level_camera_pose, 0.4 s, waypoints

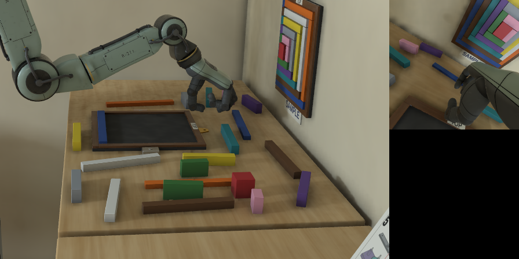R 66 512 1608, -3 99 11, 99 1 12, 17, tips 22 31 129, 23 82 131, 8 52 89, -14 49 79. Base. Camera 542, 1 33 94, 100 -5 0
R516628652497599511599501512017t500500500i500500500m500500500r500500500 B500500500

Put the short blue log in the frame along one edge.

R536630657499599513600500509018
